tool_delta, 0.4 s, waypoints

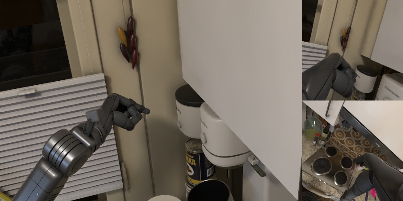R -7 271 36, 0 100 0, 97 0 25, 96, tips 15 -12 123, 21 106 124, 4 106 125, -13 107 122, -28 104 102. L -56 393 754, 83 38 41, 20 48 -85, 0, tips 22 -44 80, 18 -46 124, 6 -43 74, -10 -40 66, -22 -38 60. Camera 1759, -4 44 90, 99 10 0

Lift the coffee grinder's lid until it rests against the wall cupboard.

R500500500500500500500 L449446553528512476500t500499500i500499501m500500500r500500500l500500500
